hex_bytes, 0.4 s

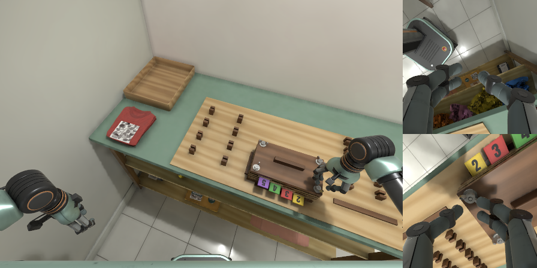R 438 675 266, 0 100 0, -61 0 79, 19, tips 0 -19 146, 12 18 147, -12 18 147. L -362 652 148, 0 100 0, -61 0 79, 23, tips 0 21 146, 12 -19 147, -12 -20 147. Base. Head 0 54. Camera 1641, 0 81 58, 100 0 0

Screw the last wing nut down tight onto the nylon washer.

80A8088228038047F4D86800800800800800800800800800800800800800800800D0E800800800800800800800800800800800800800800
